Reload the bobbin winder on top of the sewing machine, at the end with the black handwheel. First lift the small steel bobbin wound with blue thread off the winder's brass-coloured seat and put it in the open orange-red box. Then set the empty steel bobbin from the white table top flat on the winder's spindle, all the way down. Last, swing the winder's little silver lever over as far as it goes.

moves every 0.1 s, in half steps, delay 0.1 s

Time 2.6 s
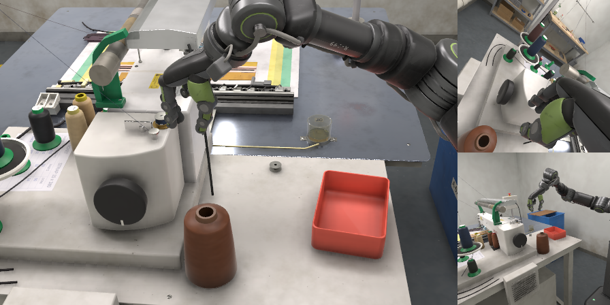C535 R479605421500600499416501554033t516527613i525575614m507576614r488546563l474544558e571592420

R457532596502518501500m500501500
R459530590502516501500
R466524577502510501500
R471518561500506503500
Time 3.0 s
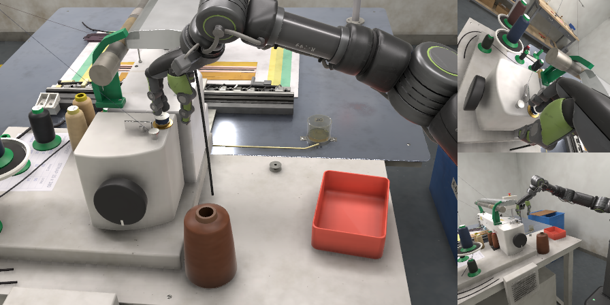C535 R471612441501600500424501565038t516523614i525577614m507577614r488546564l474544558e564592417

R479512544
R486506525
R494500508502500501500
hold
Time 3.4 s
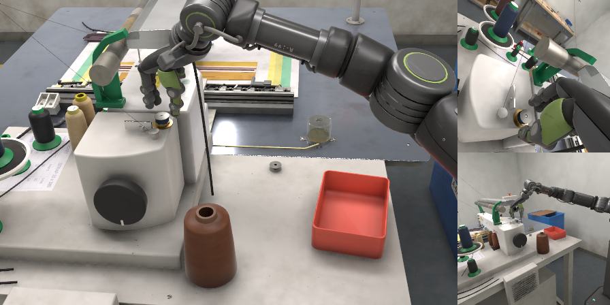C535 R466616452500600499425501567038t516523614i525577614m507578614r488546564l474544558e558592413

hold
hold
hold
R502498497
R504496495
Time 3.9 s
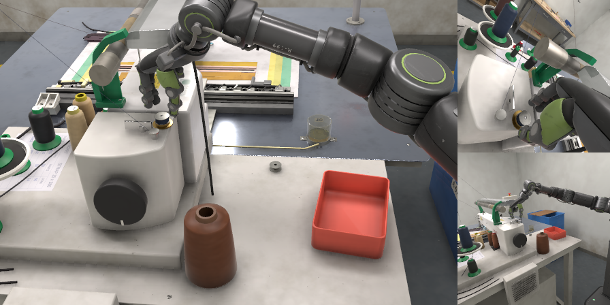C535 R466615452500600500425500567038t516523614i525577614m507578614r488546564l474544558e557592413

hold
hold
R501496496
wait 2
R499512504t500502500i500499500
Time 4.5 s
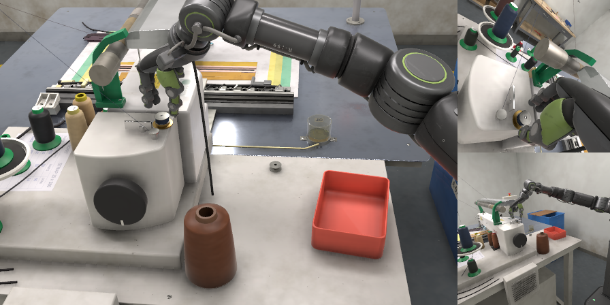C535 R466615452500600500425500567038t516523614i525577614m507578614r488546564l474544558e557592413

R497528508t500504500i500497500m500497500
R497534508t500505500i500495500m500495500
R499528502m500495500
R501514498t500503499i500499500m500499500
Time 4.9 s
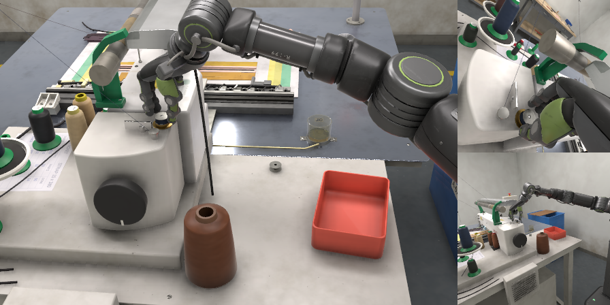C535 R465620453500600500425500567030t516527614i525573614m507574614r488546564l474544558e557594414

Rt501510498i500496500m500496499r500500499l500500499
Rt500503499i500498500m500498500r500500499l500501500
Rt501507498i500496500m500496499r500500498l500500499
R501498498t501512496i500494499m500494498r500500498l500500498
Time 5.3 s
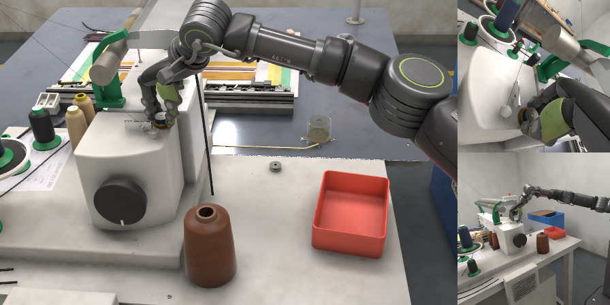C535 R465622453500600500425500567022t516532613i525570614m507571614r488546563l474544558e558594414

Rt501511496i500495499r500500498l501500498
R501498498t501511496i499495499m500496499r500500498l501500498
Rt502513496i499494499r500500498l501500498
Rt502514495i499492499m500496499r500500498
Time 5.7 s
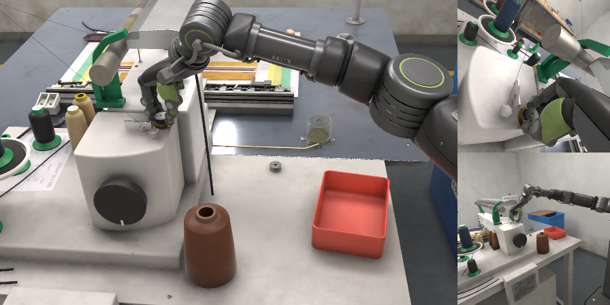C535 R465622453500600500425500567018t516534612i525569613m507567613r488546560l475544555e558594414

Rt503516495i499491499m500495499r500500498l500500498
Rt503516494r500500498l500500498
Rt503517494i499490498m499493498r500500498
Rt503518494r500500498l500500498
R501494498
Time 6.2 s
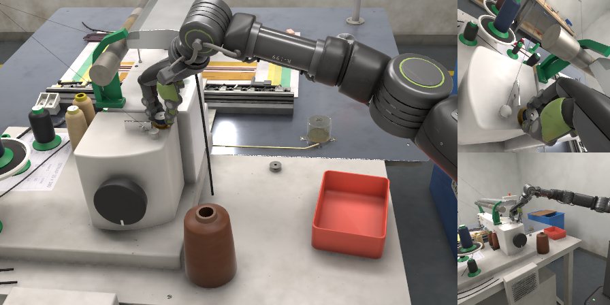C535 R465622453500600500425500567017t516534612i525568614m506566613r488546557l475544553e558594414

R501486498
R502474497
R505464494
R512466481t503518493r500501499l500501500
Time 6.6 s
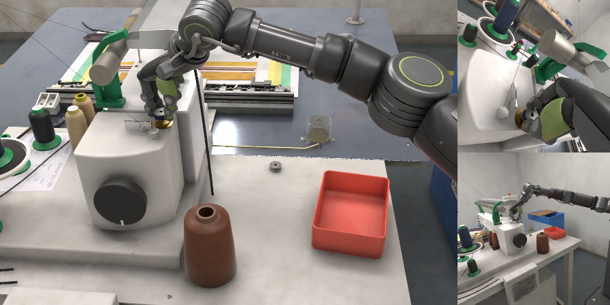C535 R465619453500600500425500567016t516535613i526568614m506566613r488546556l475544551e557594414

R521476469
R530486460
R532492461e540514523
R532498464
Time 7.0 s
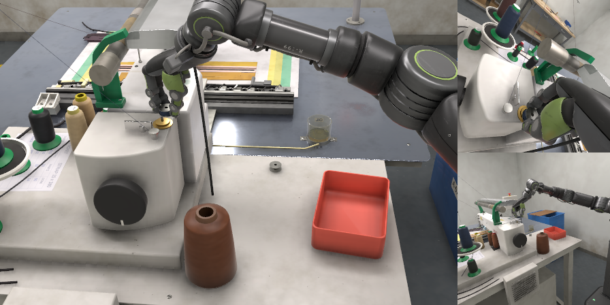C535 R469615448500600500425500567016t516535612i526568614m506566613r488547556l475545551e562592416

R533504473
R540510477
R547516481
R556522482
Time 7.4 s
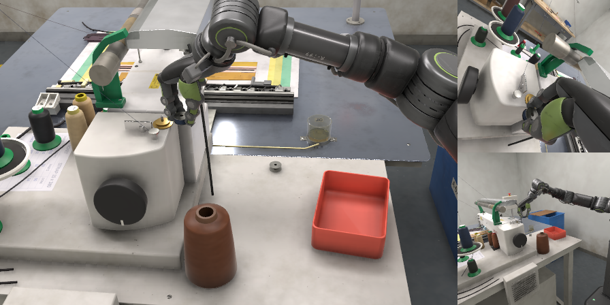C535 R476616442500600500425500567016t516535612i526568614m506566613r488547556l475545551e570596420

R562528484500500500500
R568534486500502500500
R576538490500506500500
R582544492498508499500
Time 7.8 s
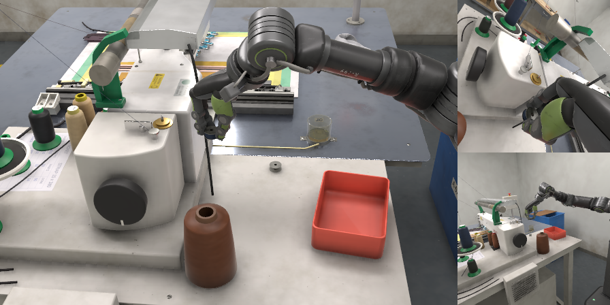C535 R489623440499600501426499567016t516535612i526568614m506566613r488547556l475545551e582603424

R588550494500510497500
R594554496500514497500
R598556497498516499500
R601558499498516499500
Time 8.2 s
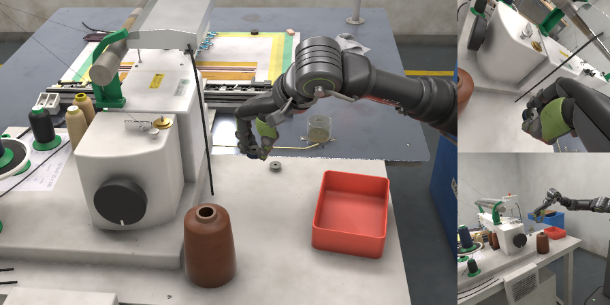C535 R507633439499600501432499573016t516535612i526568614m506566613r488547556l475545551e597616425

R601560499501516498500
R601560499501516498500
R601558499500514497500
R600556501500512497500
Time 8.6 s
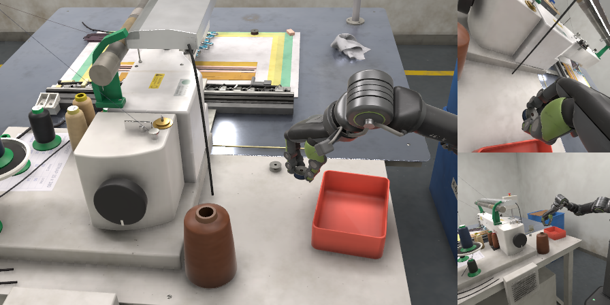C535 R528645439499600501441499580016t516535612i526568614m506566613r488547556l475545551e614630417

R592552502498508499500
R574542501e565520428
R554530501500502497500e552494449
R537522501e555436471
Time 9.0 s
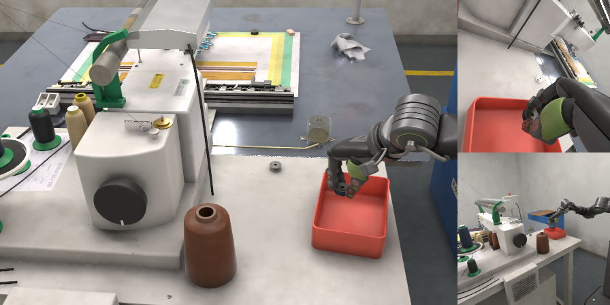C535 R545655440499600500444499583016t516535612i526568614m506566613r488547556l475545551e630638402

R523512500e552406484
R511506498e530432493
R501500498
hold
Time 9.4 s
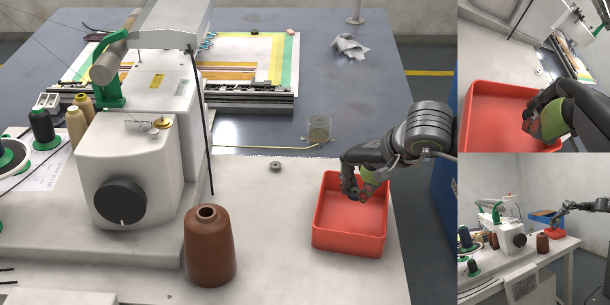C535 R550657440500600501445500583016t516535612i526568614m506566613r488547556l475545551e639625397

hold
hold
hold
R498500499
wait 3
R498520499e510478497
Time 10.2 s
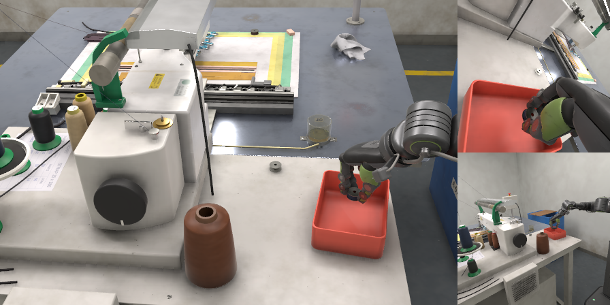C535 R550658440500600500445500583016t516535612i526568614m506566613r488547556l475545551e639625397

R498542499e510468497
R498556499500500500500t504518493i498489498m501495498r500501499e506472499
R500556497e503482500
R500546497e500482503
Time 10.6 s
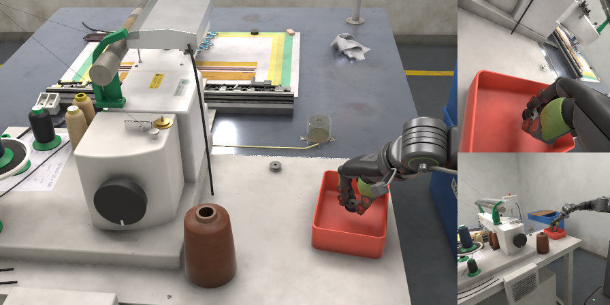C535 R550666440500600500445500583016t516535612i525568614m506566613r488548555l475545551e640621397

R498532496t503514495i499492499m500496499e502482504
R497516498t501505499i500497500m500499500e498486506
R498504499t499500500i500501500m500501500e502494501
Rt500499500i500502500m500501500
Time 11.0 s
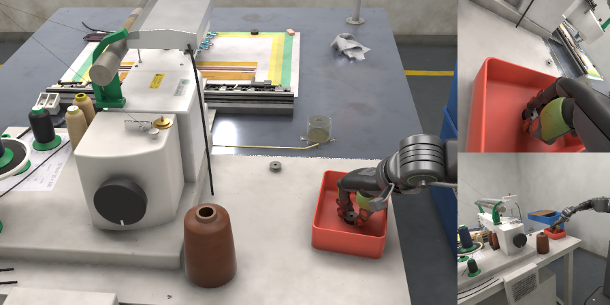C535 R550672440500600500444500583018t517534613i525569614m507567613r488548555l475545551e640617398

Rt500499499i500503500m500502500
Rt500499499i500504500m500503500
Rt500494499i500508500m500506500r500500501l500500501
Rt500491500i500511500m500507500r500498503
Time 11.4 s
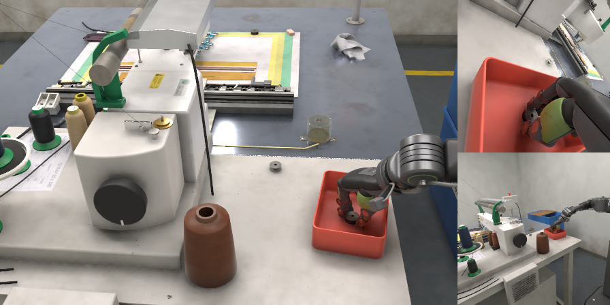C535 R550672440500600500445500583022t516531612i525569614m507570613r488548555l475545551e640617398

Ri500509500m500506501r500498506l500499504
Rt500495501i501505500m500504501r500499503l500499503
Rt500498501r500500502
Rr500500504l500500503
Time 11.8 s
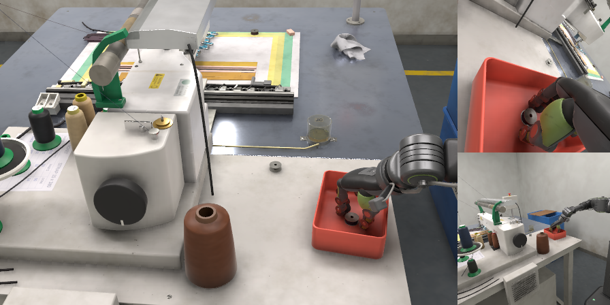C535 R550672440500600500445500583037t516522613i525575614m507577614r488546560l474544555e640617398

Rm500501500l500500503
hold
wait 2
R498496499
R497478500
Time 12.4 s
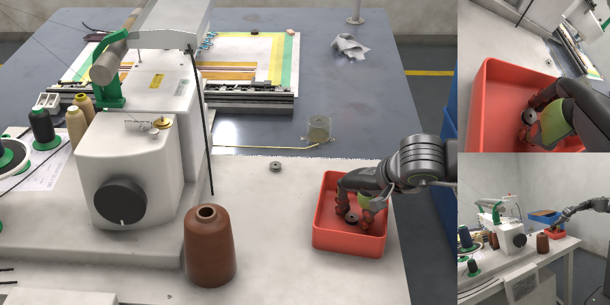C535 R550672440500600500445500583038t516522613i526575614m507577614r488546563l474544558e640617398

R498460503
R499448517
R501448528
R499454532
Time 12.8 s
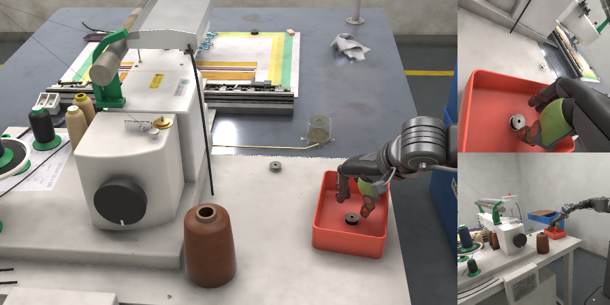C535 R550664442500600500445500583038t516522613i526575614m507577614r488546563l474544558e640617398

R497462530
R491468531
R487474530500498500500
R480480533500494500500
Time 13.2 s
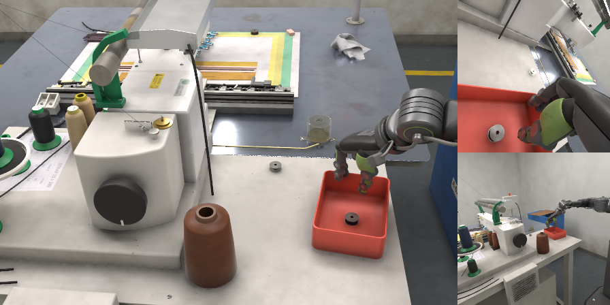C535 R549657449500600500444500583038t516522613i526575614m507577614r488546563l474544558e638616401

R473484535502492501500
R467490537502492501500
R463494539500490500500
R456498542500488500500
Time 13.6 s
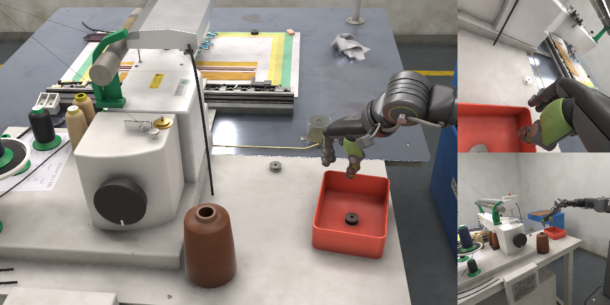C535 R544654457499600500440500580038t516522613i526575614m507577614r488546563l474544558e633616407

R452502544501486498500
R449506544503486500500
R449510544502486501500
R452512544502486501500
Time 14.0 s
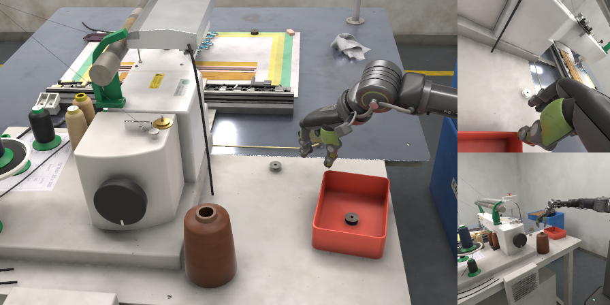C535 R534655466500600500432500574038t516522613i526575614m507578614r488546563l474544558e624615414

R453516542502486501500
R456520542500490500500
R457524540500492500500
R460530540
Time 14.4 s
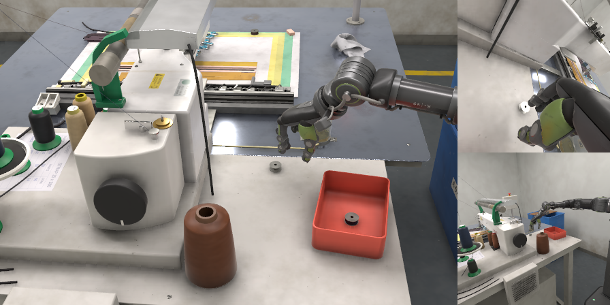C535 R524658475500600499426501568038t516522613i526575614m507578614r488546563l474544558e614615420

R464532538502498501500
R470530533
R478526526
R488516513
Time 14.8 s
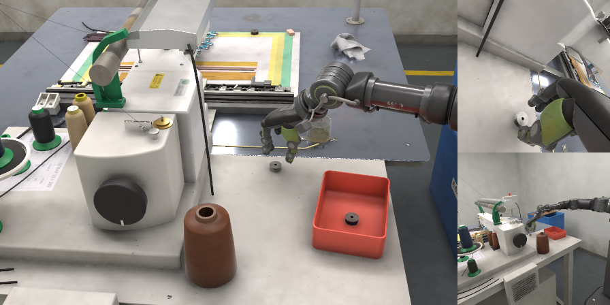C535 R517665483500600499425500566038t516522613i526575614m507578614r488546563l474544558e603614424

hold
hold
hold
hold
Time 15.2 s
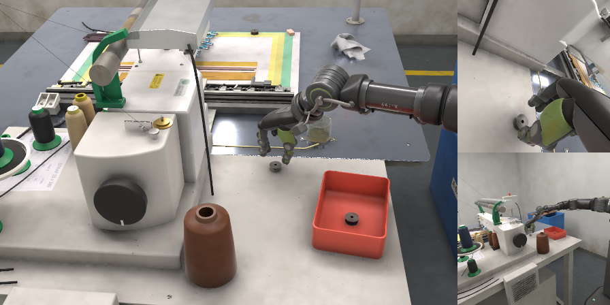C535 R516666484500600500425500566038t516522613i526575614m507578614r488546563l474544558e601614424

R501514498t500502500i500501500m500498500
R504530498t500504500i500497500m500497500
R504536498t500506500i500497500m500495500
R501528498t500502500i500499500m500499500
